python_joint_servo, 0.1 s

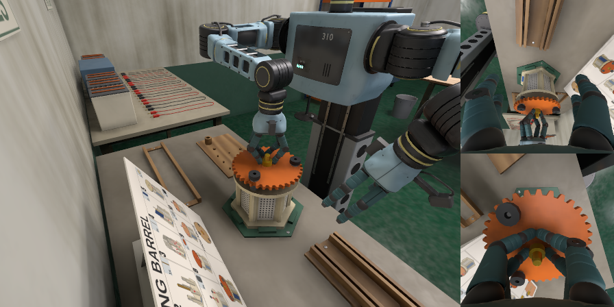R joints 90 2 -97 97 -92 82 125, 348 91 181, 1 1 -100, -86 50 0, 0, tips 19 -9 128, 19 6 127, -19 18 130, -19 -19 131. L joints 84 109 -91 130 -70 71 27, 317 330 215, 7 -42 -91, 98 17 0, 112, tips 19 66 131, 19 -66 131, -19 -66 131, -19 66 131. Torso joints 736. Base. Camera 704 511 538, -42 -73 -54, -86 50 -1
right.servo_j([1.573, 0.028, -1.699, 1.689, -1.598, 1.428, 2.190])
right.gripper.move(0.000)
right.move_thumb(0.019, -0.009, 0.128)
right.move_index(0.019, 0.006, 0.127)
right.move_middle(-0.019, 0.018, 0.130)
right.move_ring(-0.019, -0.019, 0.131)
left.servo_j([1.464, 1.896, -1.586, 2.268, -1.230, 1.245, 0.464])
left.gripper.move(0.112)
left.move_thumb(0.019, 0.066, 0.131)
left.move_index(0.019, -0.066, 0.131)
left.move_middle(-0.019, -0.066, 0.131)
left.move_ring(-0.019, 0.066, 0.131)
torso.move(0.736)
base.move(0.000, 0.000, 0.000)

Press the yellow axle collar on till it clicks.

right.servo_j([1.579, 0.022, -1.694, 1.681, -1.584, 1.443, 2.187])
right.gripper.move(0.021)
right.move_thumb(0.019, -0.023, 0.130)
right.move_index(0.019, 0.022, 0.130)
right.move_middle(-0.019, 0.022, 0.130)
right.move_ring(-0.019, -0.022, 0.131)
left.servo_j([1.466, 1.895, -1.584, 2.267, -1.229, 1.248, 0.465])
